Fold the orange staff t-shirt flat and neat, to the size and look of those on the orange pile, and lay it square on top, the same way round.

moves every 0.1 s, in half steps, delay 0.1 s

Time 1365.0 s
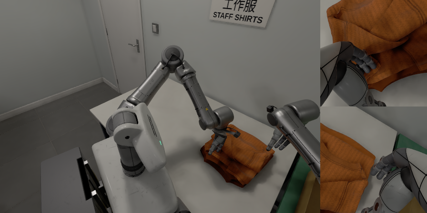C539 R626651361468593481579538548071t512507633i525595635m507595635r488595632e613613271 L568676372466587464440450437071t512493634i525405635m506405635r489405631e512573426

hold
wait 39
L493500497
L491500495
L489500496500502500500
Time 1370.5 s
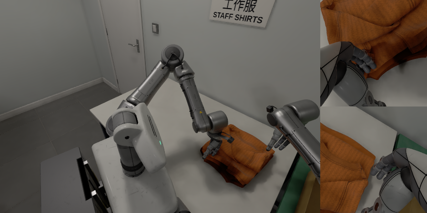C539 R626651361468593481579538548071t512507633i525595635m507595635r488595632e613613271 L560678367464587466437450440071t512493634i525405635m506405635r489405631e512572425

L487502494
L487502494500502500500
L489502494500502500500
L489502496500502500500
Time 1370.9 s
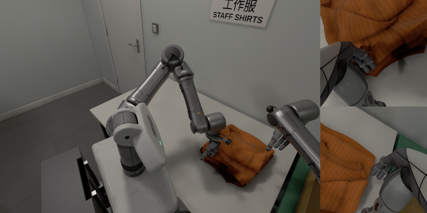C539 R626651361468593481579538548071t512507633i525595635m507595635r488595632e613613271 L558678366463587467436450442071t512493634i525405635m506405635r489405631e512572425

L491502497500502500500
hold
hold
hold
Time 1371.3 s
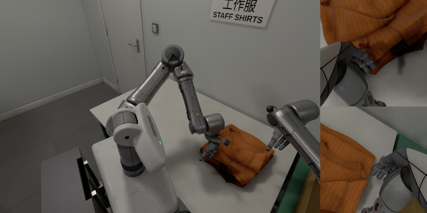C539 R626651361468593481579538548071t512507633i525595635m507595635r488595632e613613271 L557679365462587467435450442071t512493634i525405635m506405635r489405631e512572425

hold
L495494497
L493488495
L491482495500500498500
L491480497
L494476499
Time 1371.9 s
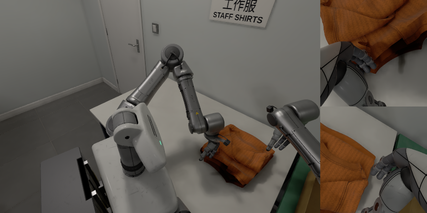C539 R626651361468593481579538548071t512507633i525595635m507595635r488595632e613613271 L556677365463587467435450442071t512493634i525405635m506405635r489405631e511571425

L494474501
L496470503502502498500
L497466505503504495500
L505460517503506495500
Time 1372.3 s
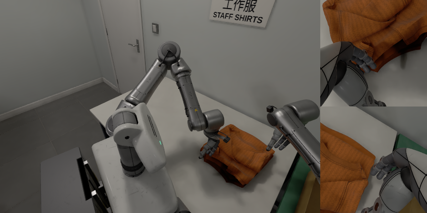C539 R626651361468593481579538548071t512507633i525595635m507595635r488595632e613613271 L555672365464587468434451442071t512493634i525405635m506405635r489405631e508568425

L514456532503508495500e469482507
L524452545505508495500
L529454550505508493500
L529462552505508493500
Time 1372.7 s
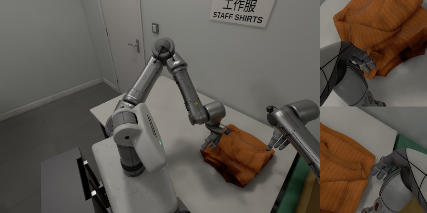C539 R626651361468593481579538548071t512507633i525595635m507595635r488595632e613613271 L558664371465589472430455445071t512493634i525405635m506405635r489405631e501564427

L529472550505508493500
L528478546505506495500
L527482542505506495500
L525486538503506495500
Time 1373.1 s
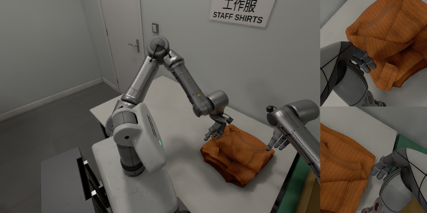C539 R626651361468593481579538548071t512507633i525595635m507595635r488595632e613613271 L565657381468592476425460447071t512493634i525405635m506405635r489405631e496564430

L524490536503506495500
L522492533503506495500
L522492531503506495500e501506506
L517494526e503504504
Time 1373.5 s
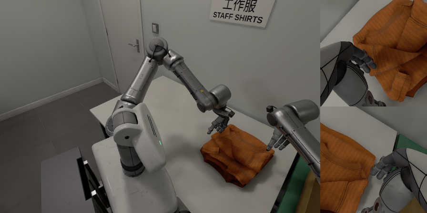C539 R626651361468593481579538548071t512507633i525595635m507595635r488595632e613613271 L570655389469593480422463450071t512493634i525405635m506405635r489405631e495566433

L514496522502504498500
L508498513502502498500
hold
hold
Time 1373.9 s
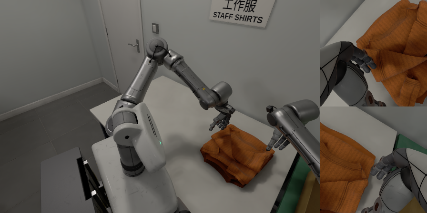C539 R626651361468593481579538548071t512507633i525595635m507595635r488595632e613613271 L574655394470594482420465451071t512493634i525405635m506405635r489405631e495566434

hold
hold
R505500505t501504500i500498500m500498500r500499500 L514500508t500497500i500503500m500502500r500502500
R512500512498498500500t501507500i500495500m500495500r500495500 L531500517498498502500t501494500i500506500m500505500r500505500
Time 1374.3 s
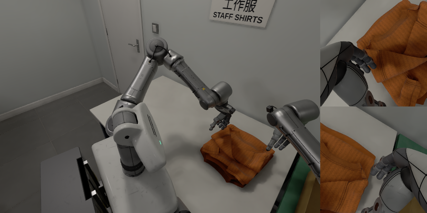C539 R626651361468593481579538548071t512507633i525595635m507595635r488595632e613613271 L574655394471594482420466451071t512493634i525405635m506405635r489405631e495566434

R517500517498498502500t502510501i500491500m500492500r500492500 L545500525t501491500i500509500m500508500r500508500
R521502517t501505501i500490500m500490500r500489500 L549500526498498502500t502489500i500510500m500510500r500510500
R521502519500500502500t501504500i500495500m500495500r500495500 L553498527498498502500t501496500i500505500m500505500r500505500
R521502519498498502500t500503500i500495500m500495500r500495500 L553498527498496502500t500497500i500505500m500505500r500505500e540522487
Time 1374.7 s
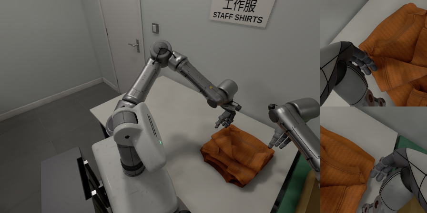C539 R629651364467592479578539548055t513516634i525586635m507587635r488587632e613613275 L582655399469593481421464451055t513484634i525414635m506413635r489412631e500569433

R524504522m500496500 L556498531498496502500t500502500i500500501m501500500r500503500e544522484
R524506522498498502500t500499500i500499500m500499500 L558500533498496502500t500491499i500505499m500503499e546526484
R524506524t501510498i499494499m500497499 L558500531498496502500t500500501i500501500m500501500
R524510524498500502500t500501500i500499500m500499500 L556500529498496502500t500498500i500502499
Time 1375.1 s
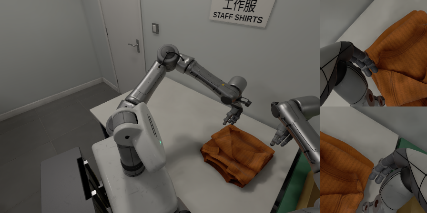C539 R635653369465591478577542549048t513518634i525582635m507582635r488582632e612614282 L594655405467592478423460449048t513482634i525418636m507416635r489417631e508574430

R525512526498500502500t500505500i500497500m500498500 L556504529498496502500t501487498i499508499m500505500
R525516526498498502500t499497501i500503501m500500501 L556510529498498502500t500499500i500499500m500501500
R523522527498498502500i500502500 L553518527499498504500t500502500
R522526525498498502500 L549522524497498505500
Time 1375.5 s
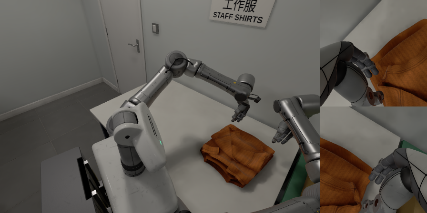C539 R640655374463590476575544549042t514522634i525580635m507581635r488582632e610615290 L606656411465590475426457448034t515472633i524424634m507420635r489418631e517581427

R520526521498498500500 L540524520496496503500
R515526518498498500500 L531526517498496502500e542542475
R510524512498500500500 L520524511e533534478
R505524507 L513524506500500500500e526530483
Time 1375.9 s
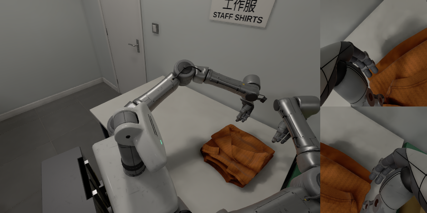C539 R645661379461589474574546549045t514520634i525581635m507581636r488582632e608617298 L615661416463589472428453448045t514479634i525418635m507418635r489418631e526590423

R503524504500500500500 L507524505500500500500
R503522504 L507524503
R503520504 L505524503
R500518502 L502522502
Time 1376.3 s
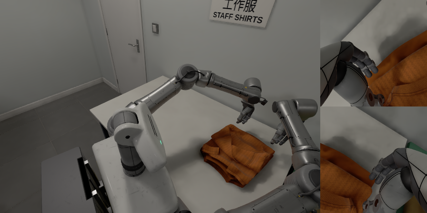C539 R646666380461588474573547549045t514520634i525581635m507581636r488582632e607620301 L618666417462588472429453448045t514480634i525418635m507418635r489418631e530594421

R498518500 L500522500
R498516500 L500520500
R498514500 L498518500
R498512500 L498514498
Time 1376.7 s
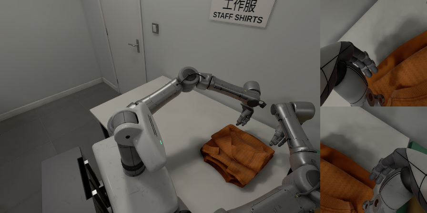C539 R647670381461588474573547549045t514520634i525581635m507581636r488582632e607622302 L619671417462588472429453448045t514480634i525418635m507418635r489418631e531597421

R498508498 L496508499
hold
hold
L498498498
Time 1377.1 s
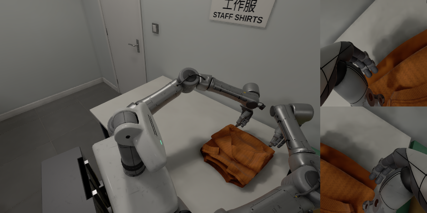C539 R647673381461588474574547549045t514520634i525581635m507581636r488582632e607623302 L619674417462588472429453448045t514480634i525418635m507418635r489418631e531598421

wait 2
R496502499e497500507 L496504501
R496508499e497502507 L496508501
R496512499e497508505 L496512503500498500500
R496516499e497514507 L496516503
